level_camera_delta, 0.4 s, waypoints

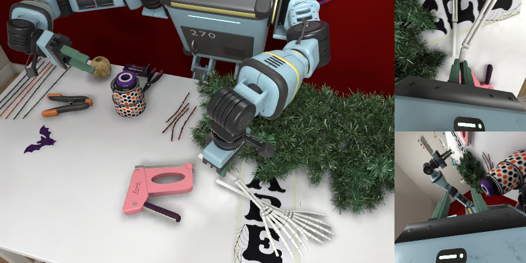R -305 557 698, 91 20 -37, -5 92 38, 50. L 62 646 412, 0 100 1, -63 1 -78, 6. Camera 762, 0 77 63, 100 0 0

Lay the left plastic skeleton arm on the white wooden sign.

R500500500 L527569475500484499494
